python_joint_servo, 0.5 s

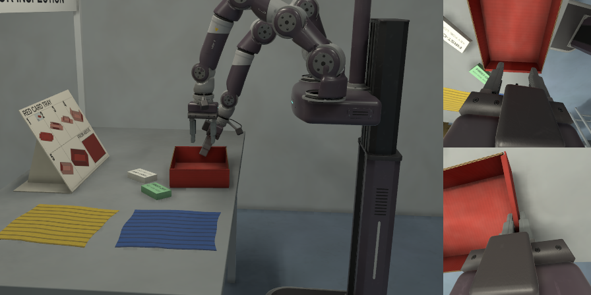R joints -10 22 84 56 7 -6 -4, 471 -122 46, 41 6 -91, 12 -99 -1, 14. L joints -12 45 4 109 1 21 -79, 441 104 153, 0 -1 -100, -100 0 0, 56. Torso joints 782. Base. Camera 193 1778 580, 11 -96 -26, -99 -11 1
right.servo_j([-0.169, 0.385, 1.461, 0.975, 0.115, -0.111, -0.070])
right.gripper.move(0.014)
left.servo_j([-0.216, 0.780, 0.075, 1.907, 0.020, 0.372, -1.372])
left.gripper.move(0.056)
torso.move(0.782)
base.move(0.000, 0.000, 0.000)

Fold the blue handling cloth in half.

right.servo_j([-0.170, 0.419, 1.438, 0.976, 0.102, -0.123, -0.055])
right.gripper.move(0.056)
left.servo_j([-0.216, 0.794, 0.079, 1.901, 0.020, 0.361, -1.372])
torso.move(0.787)
